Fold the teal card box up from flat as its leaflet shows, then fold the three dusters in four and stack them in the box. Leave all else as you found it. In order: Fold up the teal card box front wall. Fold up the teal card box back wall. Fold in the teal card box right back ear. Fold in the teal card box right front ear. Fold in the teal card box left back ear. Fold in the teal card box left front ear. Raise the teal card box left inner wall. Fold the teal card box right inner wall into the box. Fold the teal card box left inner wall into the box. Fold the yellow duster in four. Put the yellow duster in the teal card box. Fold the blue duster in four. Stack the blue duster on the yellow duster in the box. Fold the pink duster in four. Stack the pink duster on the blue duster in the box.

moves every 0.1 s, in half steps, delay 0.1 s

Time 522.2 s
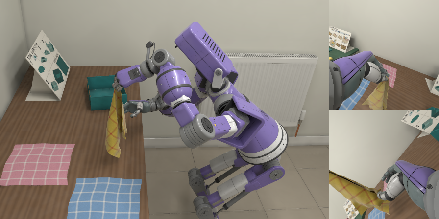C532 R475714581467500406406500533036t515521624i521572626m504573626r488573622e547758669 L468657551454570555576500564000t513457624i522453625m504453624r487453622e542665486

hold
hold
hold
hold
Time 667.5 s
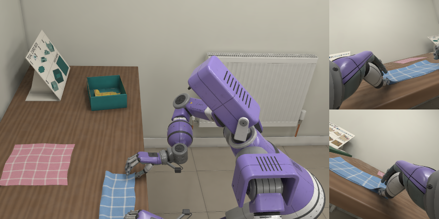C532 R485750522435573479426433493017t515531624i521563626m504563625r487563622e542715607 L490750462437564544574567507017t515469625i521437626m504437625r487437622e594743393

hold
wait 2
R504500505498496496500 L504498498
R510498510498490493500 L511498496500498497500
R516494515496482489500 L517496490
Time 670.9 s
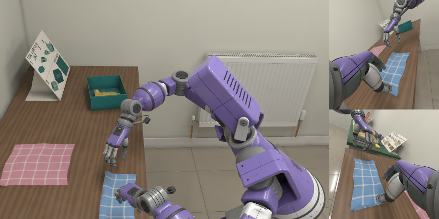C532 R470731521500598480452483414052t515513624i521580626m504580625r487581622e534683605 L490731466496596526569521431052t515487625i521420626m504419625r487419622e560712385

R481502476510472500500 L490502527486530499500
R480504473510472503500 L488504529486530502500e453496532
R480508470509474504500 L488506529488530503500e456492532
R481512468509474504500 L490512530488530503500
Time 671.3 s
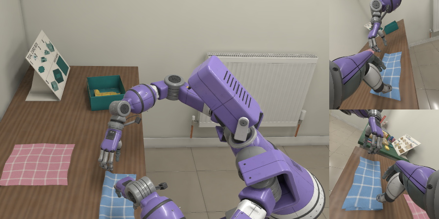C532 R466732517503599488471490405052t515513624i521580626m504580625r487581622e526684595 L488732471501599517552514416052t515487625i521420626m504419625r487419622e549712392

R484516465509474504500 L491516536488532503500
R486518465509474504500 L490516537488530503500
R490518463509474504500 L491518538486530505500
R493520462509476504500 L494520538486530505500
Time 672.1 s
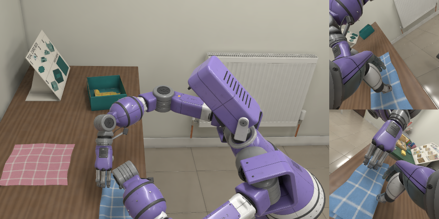C532 R463741501501600500506500400052t515513624i521580626m504580625r487581622e513688572 L484741487501600500514500401052t515487625i521420626m504419625r487419622e532713411

R503544460500494500500 L497544540500506500500
R504538465500496500500 L498538533500506500500
R502528474500496500500 L498528526
R502514487 L498516513502502501500
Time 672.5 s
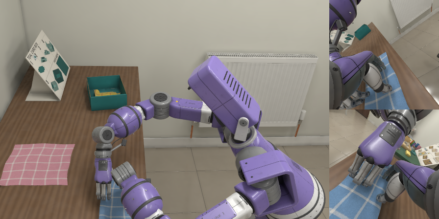C532 R463749494501600501509501400052t515513624i521580626m504580625r487581622e511692566 L484749494501600500510500400052t515487625i521420626m504419625r487419622e530716416

hold
R500500500 L500498500
hold
L500500500
R497504500 L500506500
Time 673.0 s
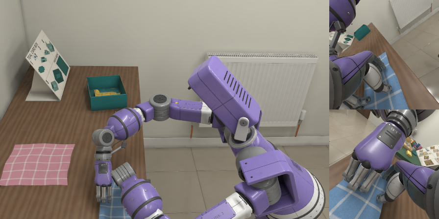C532 R463750493500600501510501400052t515513624i521580626m504580625r487581622e511692565 L484750494500600501509501400052t515487625i521420626m504419625r487419622e530717416

R497510500 L500510500
R496512499 L501512498
R496512499 L501510498
L500508500
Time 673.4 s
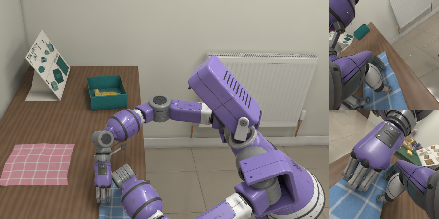C532 R463752493500600501510501400052t515513624i521580626m504580625r487581622e511694564 L484752494500600501509501400052t515487625i521420626m504419625r487419622e531718416

hold
L500500500
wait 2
R500504500 L500502500
R500506500 L500506500
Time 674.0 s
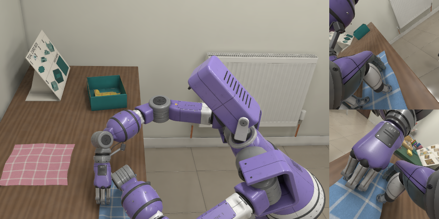C532 R463752493500600501510501400052t515513624i521580626m504580625r487581622e511694564 L484752494500600501509501400052t515487625i521420626m504419625r487419622e531718416

R500506500 L500510500
R500506500 L500510500
R500508500i500501500 L500512500
L500510500
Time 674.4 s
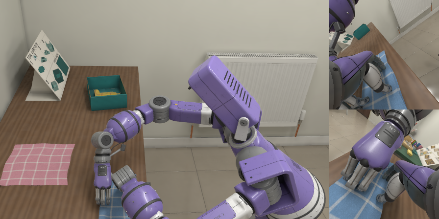C532 R463753493500600500510500400052t515513624i521579625m504580625r487581622e511695564 L484753494500600501509501400053t515487625i521420625m504420625r487419622e531719416

hold
R499508502m501501500
Lt501499499
hold
R500510500i500502500
L500508500i500499500
hold
Rm500501501
Rt500503500i500498500m499498500r500497500 Lt500496501i500502500m500503500r500503500
R500508500t500505500i500495500m500496500r500495500 Lt500494501i500505500m500505500r500505500
R500508500500500500500m500495500r500495500 L498508499500500500500r500505500
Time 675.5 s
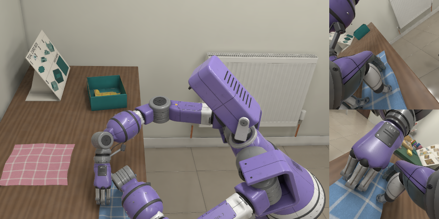C532 R463753493500600500510500400051t515513624i521579625m504579625r487579622e511695564 L484753494500600501509501400051t515487624i521421625m504421625r487421622e531719416

Rt500505500i500495500r500495500 L498510499i500505500m500505500r500506500
Rt500505500i500495500m500496500r500495500 Lt500495500i500505500m500505500r500506500
Ri500495500m500496500r500495500 L500510500i500505500m500505500r500506500
Rt500505500i500495500m500496500r500495500 Lt500494500i500505500m500505500r500506500
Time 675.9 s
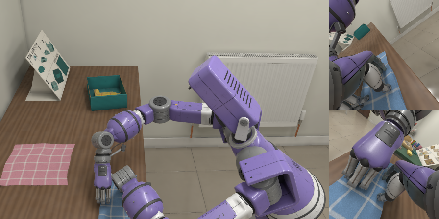C532 R463753493500600500509500400042t515517624i521573625m504573625r487572622e511695565 L484753494500600501510501400042t514484625i521427625m504428625r487429622e531719416

Rt500505500i500495500m500496500r500495500 Li500505500m500505500r500506500
Rt500505500i500495500m500496500r500495500 Lt501494500i500505500m500505500r500506500
Rt500506500i500495500m500496500r500495500 Lt501493500i500505500m500505500r500506500
Rt500506500i500495500m500496500r500495500 Lt501493500i500505500m500505500r500506500
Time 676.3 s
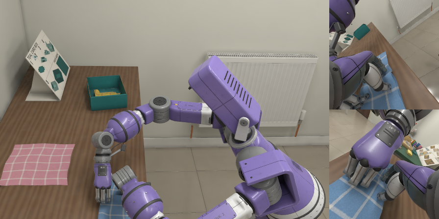C532 R463753493500600500509500400035t515519625i521569625m504569625r487566622e511695565 L484753494500600501510501400034t514482625i521431626m504434625r487436622e531719416

Rt500506500i500495500m500496500r500495500 Lt501492499i500506500m500505500r500506500
R499510502t500507499i500495500m500496500r500495500 Lt501492499i500506500m500505500r500506500
Rt500508499i500495500m500496500r500495500 Lt501492500i500506500m500505500r500506499
Ri500494500m500496500r500495500 Li500507499m500505500r500506499
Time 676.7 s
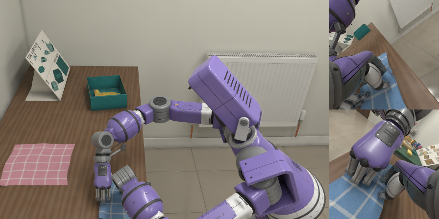C532 R462753493500600500509500400024t515524625i521563626m504563625r487559622e511695565 L484753495500600502510502400020t515473624i521437626m504441625r487445622e531719416

Rt500506500i500495500m500496500r500495500 Lt500495500i500508499m500505500r500506500
Rt500505500i500494500m500495500r500495500 Lt500493500m500505500r500505500
Rt500506500i500494500m500495500r500494500 Lt500493500i500506500m500505500r500505500
Rt500507500i500494500m500495500r500494500 Lt501497500i500506500m500506500
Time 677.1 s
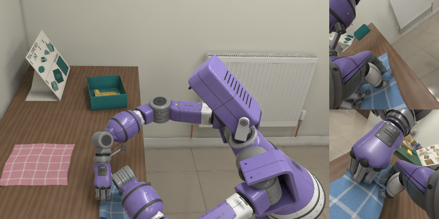C532 R463753493500600500509500400013t515529625i521556626m504558625r487553622e511695565 L484752495500600502510502400010t514469625i521442626m504446626r487450622e531719416

Rt500507500i500494500m500495500r500494500 Li500507499m500506499
Rt500508499i500493499m500495500 Li500508498m500506499
Rt500503499i500498499m500494500 Li500507498
Rm500494499
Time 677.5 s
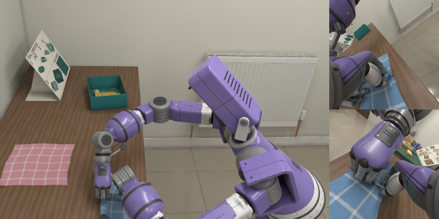C532 R463752493500600500509500400007t516531626i522553626m504554626r487547622e511695565 L484753495500600502509502400005t514469625i521449625m504451626r487452622e531719416

Ri499500499m500493499 Lt502487497
Rt500514497i499492498m500497498 Lt504475492i499510496m501506497
Rt502527491i499486494m500494496 Lt505465485i498516492m501510494
Rt503537484i498480490m501491494 Lt506463484i498518491m501511494
Rt503535484
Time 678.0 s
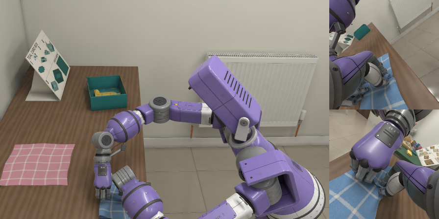C532 R463752493500600500510500400001t517534625i524549625m504551625r487547622e511695565 L484753494500600501509501400001t513467625i521450625m502452625r487452622e531719416

Ri495481491
hold
Ri497480490
Rt503533484i497480490m500489495
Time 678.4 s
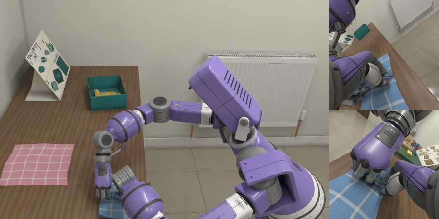C532 R463752492500600500510500400000t517536624i521549625m505551625r487547622e511695565 L483752494499600501510501400001t514467625i520450625m508452626r487452622e531719416

hold
R498510503
hold
hold
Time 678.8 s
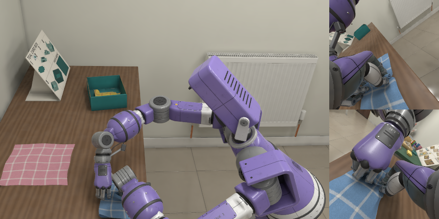C532 R463752492500600500510500400000t516536624i522549625m502550625r487547622e511695565 L483752494499600501510501400001t514467625i520450625m508452626r487452622e531719416

Ri497479490
L502510501
Rt503534484
R496510505
hold
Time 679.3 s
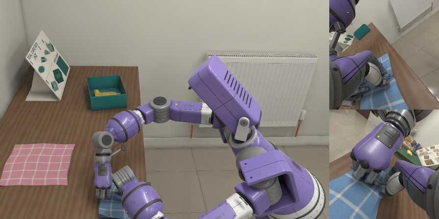C532 R463752492500600500510500400000t516535624i521549625m502550625r487547622e511695565 L483752494499600501510501400001t514467625i520450625m508452626r487452622e531719416

hold
R498508503
L500508500
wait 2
R496504505 L503504500
R496498505 L503498500498500499500
R498492503 L500490500
R498484503 L500482500
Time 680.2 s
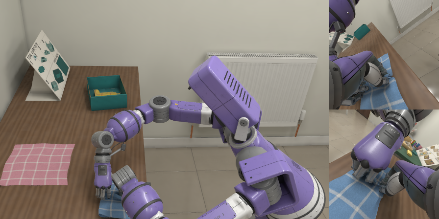C532 R463752493501600500510500400000t516536624i521549625m502550625r487547622e511694565 L483752494500600501510501400001t514467625i520450625m508451626r487452622e531719416

R498478503 L500478500
R499478502 L503478500498500499500
R500478500t503534484 L502478501
R500480500 L500478500
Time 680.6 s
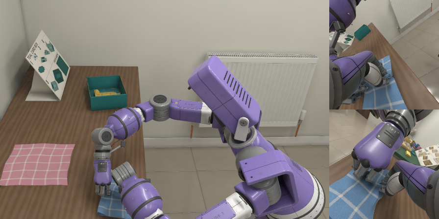C532 R463747493500600500509500400000t516536624i521549625m502548625r487547622e511692566 L484747494500600500509500400001t514467625i520450625m508451626r487452622e530716417

R499482502 L500482500
R499488502 L500488500
L500494500
R500498500
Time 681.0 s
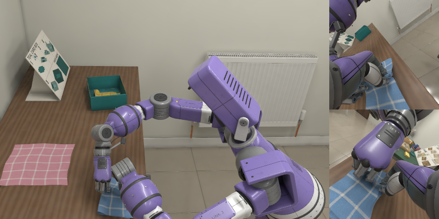C532 R463744493500600500509500400000t516536624i521550625m502548625r487547622e511691566 L483744494500600500509500400001t514467625i520450625m508451626r487452622e529715417

hold
hold
R498494499 L501492498
R498484499 L501484498
R500474500 L500474500
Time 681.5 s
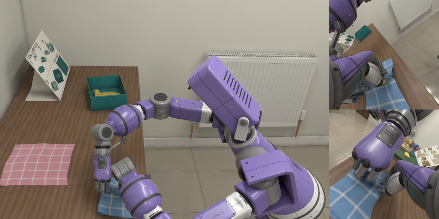C532 R463744493500600500509500400000t516536624i521550625m502548625r487547622e511691566 L483744494500600500509500400001t514467625i520450625m508451626r487452622e529714417

R500468500 L500470500
R500466500e503476502 L500466500
R500464500 L500464500
R500464500502500501500 L500464500
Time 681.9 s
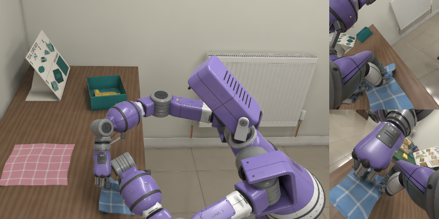C532 R463737493500600500509500400000t516536624i521550625m503548625r487547622e511686566 L483736494500600500509500400001t514467625i520450625m508451626r487452622e528711417

R500464500 L500464500
R501464498 L500464500
R500466500 L500466500
R500464500 L500464500e494474501
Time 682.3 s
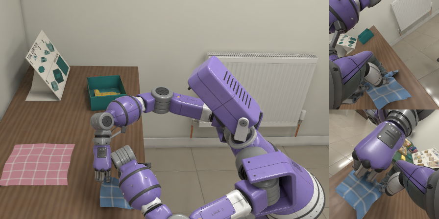C532 R463729493500600501509501400000t516536624i521550625m503548625r487547622e512682566 L483729494500600500509500400001t514467625i520450625m508451626r487452622e526707418

R500464500 L500464500
R501464498 L501464498
R501466498 L500466500
R498464499 L500464500
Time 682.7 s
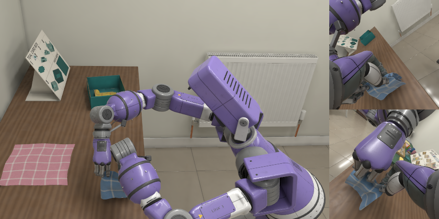C532 R463721493500600501509501400000t516537624i521550625m503548625r487547622e512679565 L483721494500600500509500400001t514467625i520450625m508451626r487452622e525702419

R500468500e502480497 L500466500
R500472500e502484497 L498472499
R500480500499500502500e503488500 L500478500
R500490500
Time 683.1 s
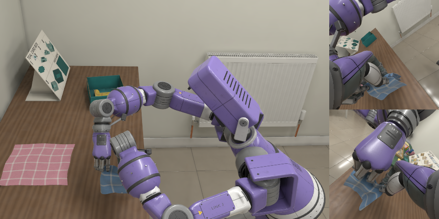C532 R463715493499600501509501400000t516537624i521550625m503547625r487547622e512676564 L483715494500600500509500400001t514467625i520450625m508451626r487452622e524699419

R500498500500500500500
L500500500
R500500500
hold
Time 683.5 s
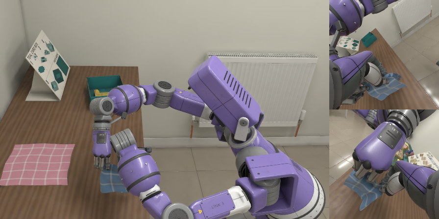C532 R463714493499600500509500400000t516537624i521550625m503547625r487547622e512675564 L483714494500600500509500400001t514467625i520450625m508451626r487452622e524699420

hold
hold
hold
hold
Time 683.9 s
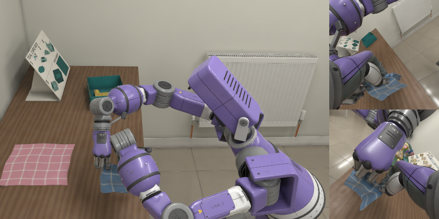C532 R463714493499600500509500400000t516537624i521550625m503547625r487547622e512675564 L483714494500600500509500400001t514467625i520450625m508451626r487452622e524698420

R499500502
R497496510 L498496509
R496492519502498501500 L496492519502498501500
R492488531503496500500m502492496 L495488534503496500500
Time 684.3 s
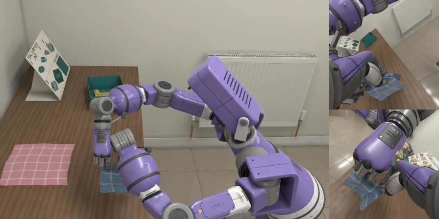C532 R463713494499600500509500400000t516537624i521550625m503547625r487547622e513675565 L483713495500600500509500400001t514467625i520450625m508451626r487452622e524698421

R490484540504496501500 L492484541504496501500
R490482543504496501500 L490482547504496501500
R492480544504496501500t503534484 L490482547504494501500
R492482544504494501500 L491482548504494501500
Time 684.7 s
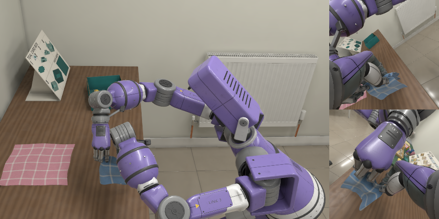C532 R461711501499600503512503401000t516537624i521550626m503547625r487547622e513674566 L481711503500600503512502401001t514467625i520450625m508451626r487452622e521697426

R489484544504494501500e505484504 L491482546504496501500
R489484544506496499500e504486501 L491482548504496501500
R490482543506496499500e506486499 L490482547504496501500
R492482544504496501500e502490501 L491482548505494504500
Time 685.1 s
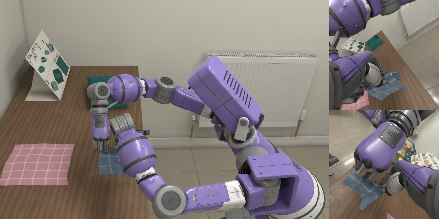C532 R459707511498600506515506401000t516537625i521550626m502547625r487547622e514672567 L479707513500600505515505401001t514466625i520450625m508451626r487452622e519694434

R490480543504496501500 L491482546505494504500
R489480544504496501500 L491480548504496501500e496478535
R490482543504494501500 L491482546504496501500
R490484543504494501500 L491482546504496501500
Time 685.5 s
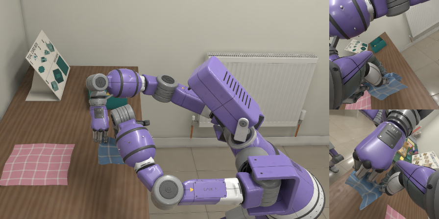C532 R457703520498600508518509402000t516537624i521550626m502547625r487547622e515670567 L477703523499600508519508402001t514466625i520450625m508451626r487452622e518690442

R490484543504496501500 L490484547504496501500
R490482543504496501500 L490484547506496502500
R492482541504496501500 L491482546506494502500
R493486532504496501500 L495484536
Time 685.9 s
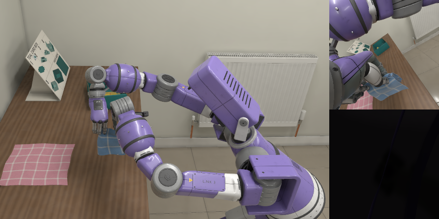C532 R455699531497599511522512403000t516537624i521550626m502547625r487547622e515668565 L475699534498599512522512403001t514466625i520450625m508451626r487452622e517686452

R494490525504498501500 L497490528502498501500e502480521
R496496515503498500500 L496494515502498501500e501486508
R499498504 Le501496498
hold
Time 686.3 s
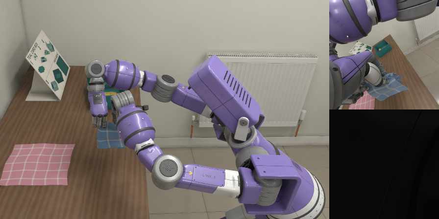C532 R454697535497599513523513404000t516537624i521550626m502547625r487547622e514667562 L474697539497599513523513404001t514466625i520450625m508451626r487452622e517684455

hold
hold
B500499500
B500497500
